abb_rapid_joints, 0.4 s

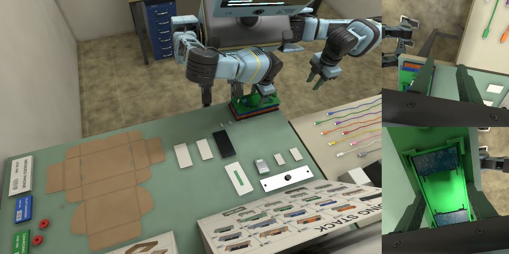R joints 144 1 -102 117 -73 70 11, 305 52 69, 0 0 -100, -99 -16 0, 64. L joints 145 65 -87 136 -65 100 -9, 338 262 172, 0 0 -100, 99 14 0, 36. Torso joints 365. Base. Camera 901 -342 867, -52 7 -85, 14 99 0
T_ROB_R: MoveAbsJ [144.1,1.5,-102.1,117.4,-72.7,69.7,11.1], vmax, fine, tool0;
T_ROB_R: g_MoveTo 63.6;
T_ROB_L: MoveAbsJ [144.6,65.1,-87.3,135.6,-64.9,99.6,-9.3], vmax, fine, tool0;
T_ROB_L: g_MoveTo 36.2;
Set_torso [364.6];
Set_base [0.0,0.0,0.0];

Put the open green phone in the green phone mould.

T_ROB_R: g_MoveTo 78.6;
Set_base [-0.2,-0.2,0.0];
